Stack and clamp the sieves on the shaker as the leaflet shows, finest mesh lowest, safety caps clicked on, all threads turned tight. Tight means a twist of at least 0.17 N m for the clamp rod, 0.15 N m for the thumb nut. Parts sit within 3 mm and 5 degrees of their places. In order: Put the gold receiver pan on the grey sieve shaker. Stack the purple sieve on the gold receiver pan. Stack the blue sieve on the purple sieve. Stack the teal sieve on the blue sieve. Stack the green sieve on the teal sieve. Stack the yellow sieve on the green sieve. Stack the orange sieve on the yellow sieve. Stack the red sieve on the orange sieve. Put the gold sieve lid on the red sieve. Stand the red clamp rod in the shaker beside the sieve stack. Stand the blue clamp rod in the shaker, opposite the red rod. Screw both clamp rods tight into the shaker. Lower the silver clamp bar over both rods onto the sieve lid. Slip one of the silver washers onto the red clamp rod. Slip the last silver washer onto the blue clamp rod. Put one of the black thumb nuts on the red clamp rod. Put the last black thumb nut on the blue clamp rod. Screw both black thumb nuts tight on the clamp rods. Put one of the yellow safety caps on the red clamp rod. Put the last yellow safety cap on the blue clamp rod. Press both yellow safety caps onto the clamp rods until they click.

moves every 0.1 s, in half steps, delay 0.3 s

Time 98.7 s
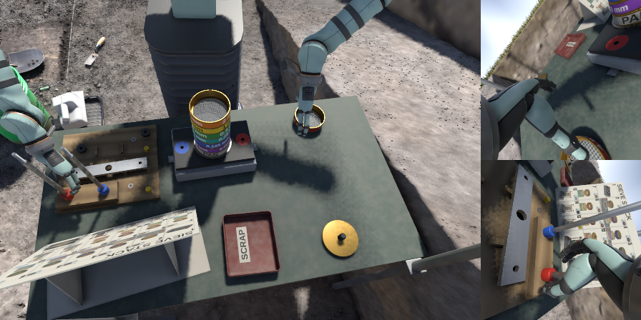C562 R387697331480593471583500444056t513506604i517574605m504573605e360600401 L557690389500600500499500600081t512526595i518396595m504396596e602596441

L541526546
L524514525
hold
hold
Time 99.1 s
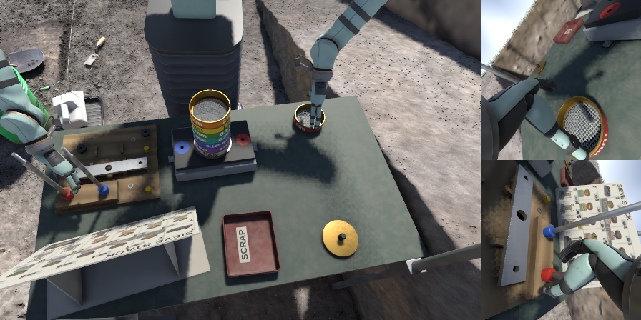C562 R387697331480593471583500444056t513506604i517574605m504573605e360600400 L569699402500600500499500600081t512526595i518396595m504396596e604595450

L498496501
hold
hold
hold
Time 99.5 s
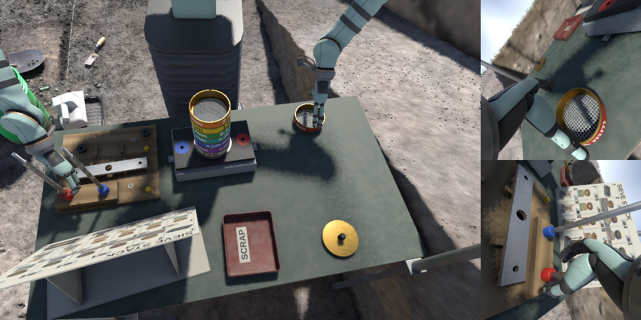C562 R387697331480593471583500444056t513506604i517574605m504573605e360600400 L571701404500600500499500600081t512526595i518396595m504396596e604595452

hold
L498498501
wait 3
L498514501t500499500i500501500m500501500
L499534498i500502501
L499540498t500498501m500501501
L499536498m500501501
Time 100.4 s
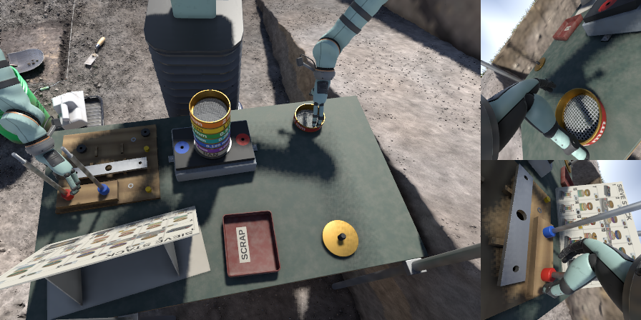C562 R387697331480593471583500444056t513506604i517574605m504573605e360600400 L571701404500600500499500600081t512526595i518396595m504396596e604596451

L499522503
hold
hold
Lt500498501i500504503m500503502
